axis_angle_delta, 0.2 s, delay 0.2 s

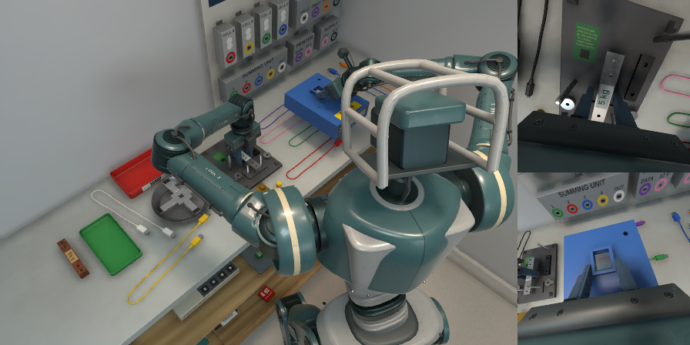R 586 -73 180, 61 34 -71, 49 -87 1, 41. L 503 214 42, -1 0 -100, 50 -87 0, 35. Base. Camera -384 357 1003, 64 -14 -76, -23 -97 -2

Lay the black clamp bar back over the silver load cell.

right position: 0.0 0.0 0.1; gripper: 3.1
left position: 2.8 -1.5 4.2
base: 0.0 0.0 0.0
